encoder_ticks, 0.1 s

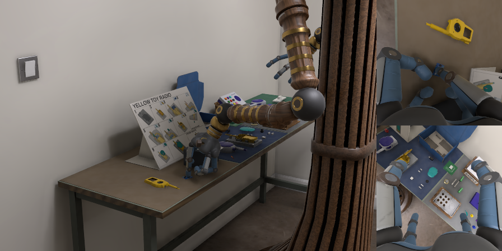R joints 3 -28 49 136 57 -94 62, 350 -443 271, 57 26 -78, 6 -96 -27, 195, tips 0 -110 179, 109 0 179, 0 109 179, -109 0 179. L joints -38 -36 19 114 -19 -67 -97, 395 360 20, 39 35 -85, 49 71 51, 13, tips 0 -1 178, 34 0 132, 0 -34 132, -35 0 132. Torso joints 564. Base. Camera -669 1949 783, 53 -80 -28, -83 -56 -1
2077,1727,2607,3598,2693,979,2756,195,0,-110,179,109,0,179,0,109,179,-109,0,179,1619,1641,2264,3343,1832,1290,939,13,0,-1,178,34,0,132,0,-34,132,-35,0,132,564,0,0,2048

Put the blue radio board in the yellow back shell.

2077,1727,2607,3599,2693,979,2756,195,0,-110,179,109,0,179,0,109,179,-109,0,179,1626,1618,2249,3353,1829,1297,952,10,0,-5,177,34,0,132,0,-34,132,-35,0,132,564,0,0,2048
